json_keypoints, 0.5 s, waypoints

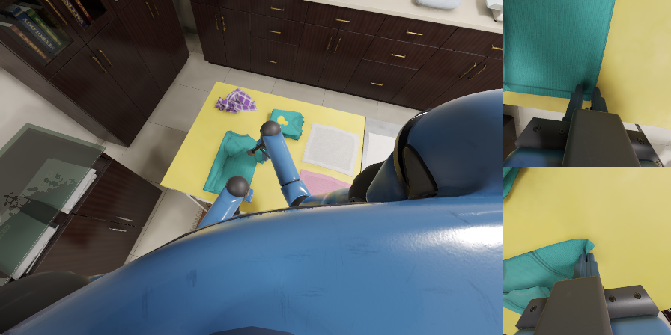R 456 -216 835, 0 0 -100, -91 -41 0, 4. L 303 -49 836, 10 -7 -99, -58 -81 0, 20. Base. Camera 85 -18 1647, 38 -13 -91, -31 -95 0
{"right": {"points": [456.4, -215.4, 954.6, 467.1, -210.6, 834.6, 445.5, -220.4, 834.6]}, "left": {"points": [290.6, -40.9, 954.7, 291.4, -65.1, 835.5, 314.4, -32.8, 835.7]}, "base": [0.0, 0.0, 0.000]}

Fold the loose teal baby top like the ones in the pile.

{"right": {"points": [457.0, -215.6, 950.7, 467.9, -210.6, 830.6, 445.4, -220.8, 830.7]}, "left": {"points": [295.3, -35.1, 951.4, 300.1, -52.9, 832.2, 314.2, -33.2, 832.3]}, "base": [0.1, 0.1, 0.000]}
